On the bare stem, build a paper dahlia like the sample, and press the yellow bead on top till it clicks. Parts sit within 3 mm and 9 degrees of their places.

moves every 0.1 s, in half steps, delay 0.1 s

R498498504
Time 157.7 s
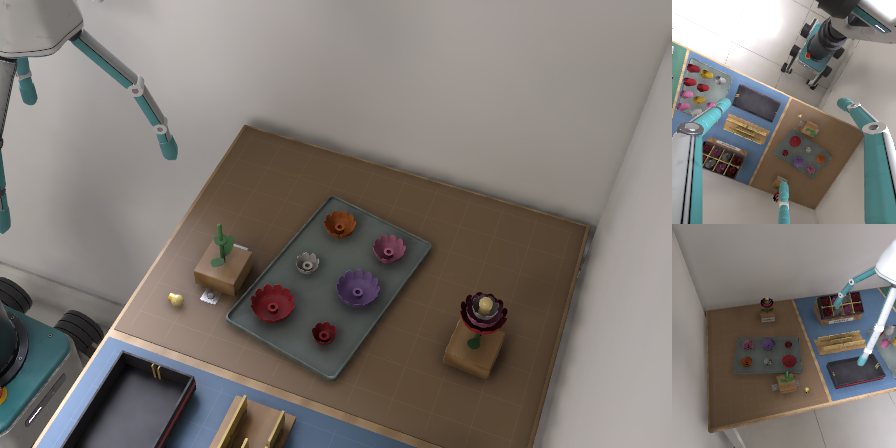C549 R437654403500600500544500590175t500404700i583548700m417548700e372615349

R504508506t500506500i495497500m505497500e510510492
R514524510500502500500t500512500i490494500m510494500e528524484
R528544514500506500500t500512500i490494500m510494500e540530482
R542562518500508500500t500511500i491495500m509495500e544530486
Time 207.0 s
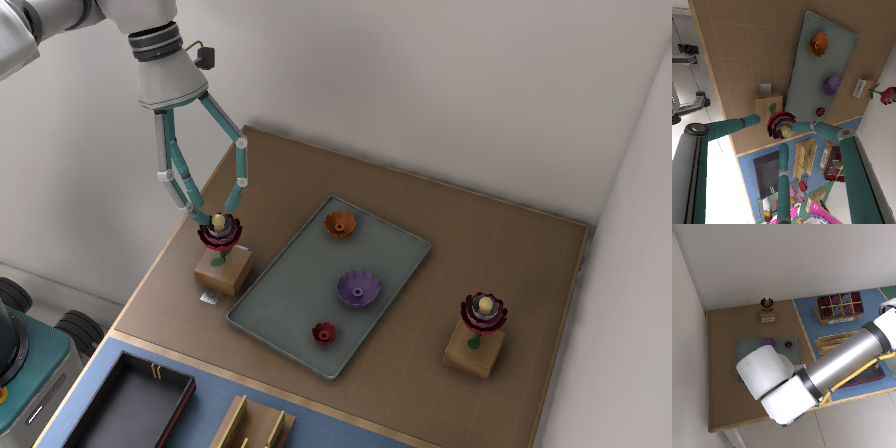C549 R464712438526588461553453429046t500454700i518510699m481511699e412620387

R514480478548500532500t500512500
R516484478548500532500t500512500
R514488480544500530500t500512500
R510490486534500522500t500501500i498499500m502499500
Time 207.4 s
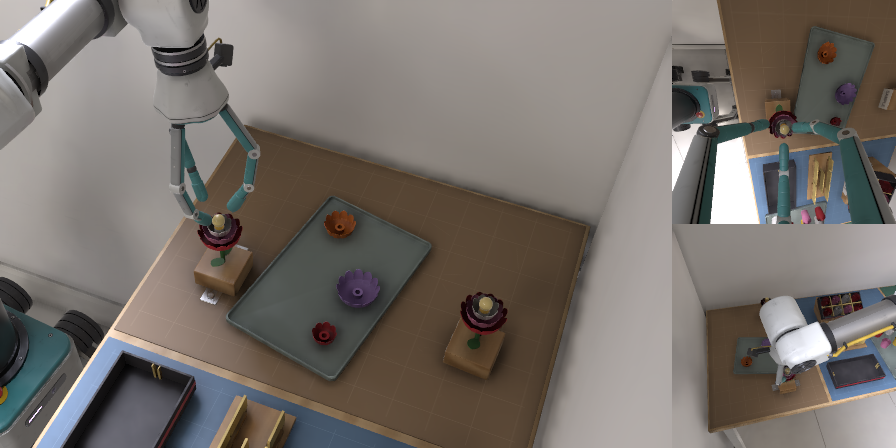C549 R465710436509599486558483421035t500470700i518510699m481511699e412628369

R508492490524500516500t500511496i484491494m517490494
Rt500503500i500501500m501500500e500518478
Rm496502501
Rt500500502
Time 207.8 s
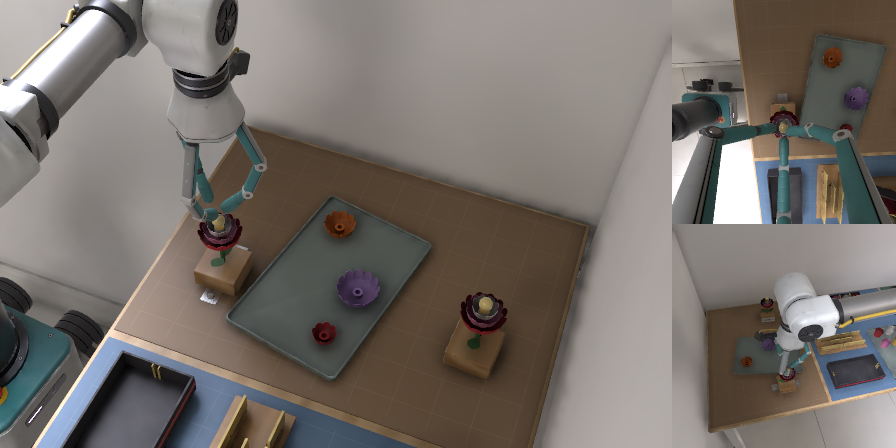C549 R466709435500600500559500419020t500478699i512507697m488507698e412634361

Rm496502501
hold
hold
R498498502500500500500
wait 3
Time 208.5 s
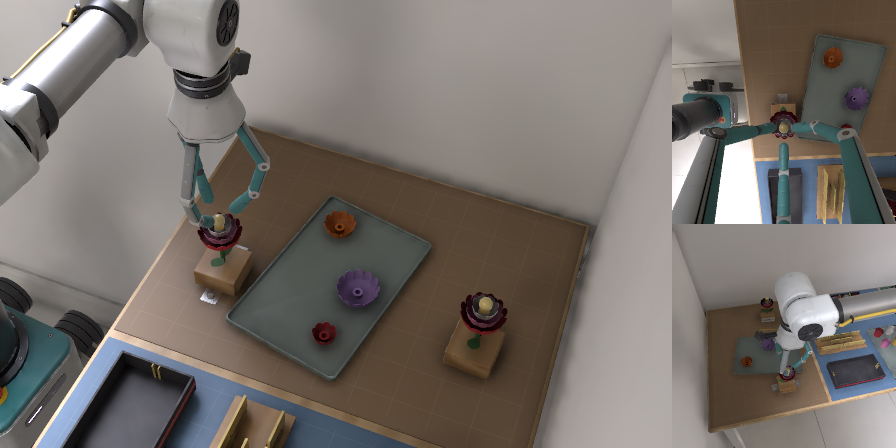C549 R466709435500600500559500419029t500479700i517511699m482510700e412634361

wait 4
R500502504t500505500i497498500m504498500
R500504504
R500506504t500505500i497498500m504498500
R498504504t500505500i497498500m504497500
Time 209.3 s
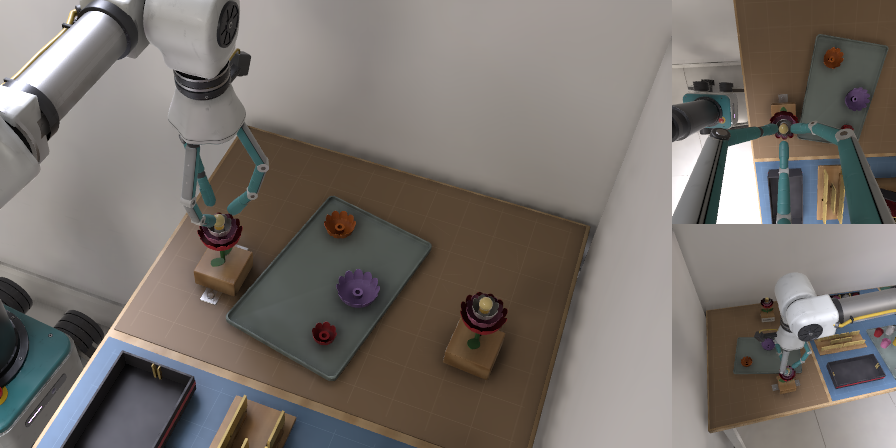C549 R466710435500600500559500419021t500484700i515509699m485509700e412634361

R498504504t500505500i497498500m504497500
R498504504t500505500i497498500m504497500
R500504504t500505500i497498500m505498500
R500504502t500505500i497498500m505498500
